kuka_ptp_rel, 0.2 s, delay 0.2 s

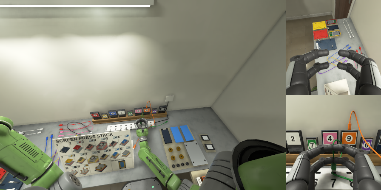R joints -33 -14 10 74 46 48 23, 551 -61 92, 100 -2 8, -2 -100 2, 0, tips 19 -5 131, 18 5 132, -18 8 132, -18 -7 132. L joints 45 -17 71 85 114 129 -117, 357 592 328, 16 62 -77, 97 -26 0, 20, tips 18 18 131, 18 -18 130, -18 -18 130, -18 18 130. Torso joints 804. Base. Camera 113 -11 805, 71 -11 -69, -15 -99 0

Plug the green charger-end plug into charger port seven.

R: PTP_REL {A1 0.06, A2 0.27, A3 -0.30, A4 -0.41, A5 -0.50, A6 0.21, A7 0.52}
R: GRIP(0.2)
L: PTP_REL {A1 -0.07, A2 0.05, A3 0.00, A4 -0.06, A5 -0.06, A6 0.01, A7 0.03}
L: GRIP(19.7)
